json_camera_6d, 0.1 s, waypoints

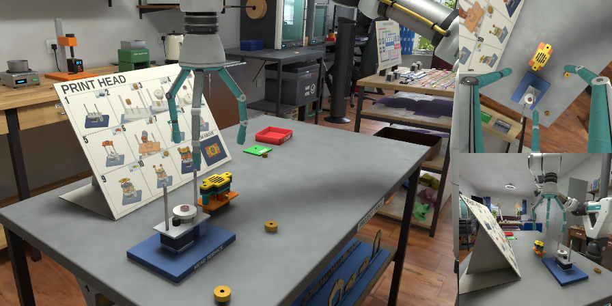R -49 -16 763, -1 94 35, 82 20 -53, 134, tips 0 -65 199, 67 38 199, -68 39 199. Base. Camera 415, 0 -94 -34
{"arm": {"position": [-0.049, -0.016, 0.763], "rotation": [0.572, -0.280, 0.771, 0.820, 0.203, -0.534], "gripper": 0.134, "thumb": [0.000, -0.065, 0.199], "index": [0.067, 0.038, 0.199], "middle": [-0.068, 0.039, 0.199]}, "base": [0.000, 0.000, 0.000]}

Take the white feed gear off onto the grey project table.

{"arm": {"position": [-0.078, 0.022, 0.680], "rotation": [0.557, -0.283, 0.781, 0.830, 0.198, -0.521], "gripper": 0.123, "thumb": [0.000, -0.065, 0.200], "index": [0.059, 0.035, 0.199], "middle": [-0.060, 0.035, 0.199]}, "base": [0.000, 0.001, 0.000]}
